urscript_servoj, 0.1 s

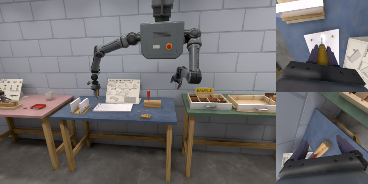R joints -38 1 -12 130 -3 -60 -125, 313 -130 263, 50 22 -84, -55 -66 -50, 94. L joints -5 77 -41 58 -43 11 -39, 203 721 160, 0 -1 -100, 96 -27 0, 27. Torso joints 698. Base. Camera -1364 -52 748, 93 18 -32, 18 -98 -4
servoj([-0.6703, 0.0168, -0.2084, 2.2676, -0.0575, -1.0467, -2.1813]) # right
rq_move(0) # right
servoj([-0.0800, 1.3409, -0.7230, 1.0122, -0.7591, 0.1915, -0.6796]) # left
rq_move(182) # left
set_torso([0.698])
set_base([0.000, 0.000, 0.0000])

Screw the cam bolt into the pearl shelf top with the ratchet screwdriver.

servoj([-0.6721, 0.0167, -0.2048, 2.2706, -0.0628, -1.0488, -2.1786]) # right
servoj([-0.0551, 1.3218, -0.7412, 0.9922, -0.7642, 0.1736, -0.7344]) # left
rq_move(254) # left
set_base([0.000, 0.000, -0.0004])
